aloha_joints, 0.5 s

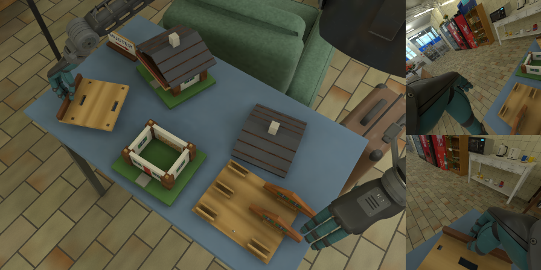R joints 69 72 -84 53 85 -40 59, 588 -718 59, 30 31 -90, 44 -88 -16, 7, tips 15 34 124, 21 56 125, 3 56 126, -12 57 121. L joints 68 33 -43 104 59 -90 28, 577 103 307, 3 -8 -100, -90 44 -6, 96, tips 15 12 123, 21 -106 124, 4 -106 125, -13 -107 122. Torso joints 329. Base. Camera 878 11 960, -41 -28 -87, -58 82 1
[1.187, 0.578, -0.755, 1.813, 1.034, -1.563, 0.488, 1.00, 0.015, 0.012, 0.123, 0.021, -0.106, 0.124, 0.004, -0.106, 0.125, -0.013, -0.107, 0.122, 1.212, 1.262, -1.475, 0.931, 1.482, -0.705, 1.023, 0.07, 0.015, 0.034, 0.124, 0.021, 0.056, 0.125, 0.003, 0.056, 0.126, -0.012, 0.057, 0.121, 0.329, 0.000, 0.000, 0.000]

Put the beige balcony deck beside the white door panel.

[1.187, 0.578, -0.755, 1.812, 1.034, -1.563, 0.488, 1.00, 0.015, 0.012, 0.123, 0.021, -0.106, 0.124, 0.004, -0.106, 0.125, -0.013, -0.107, 0.122, 1.236, 1.256, -1.446, 0.901, 1.529, -0.769, 0.940, 0.00, 0.018, 0.063, 0.112, 0.020, 0.041, 0.118, 0.004, 0.046, 0.121, -0.012, 0.055, 0.120, 0.329, 0.000, 0.000, 0.000]
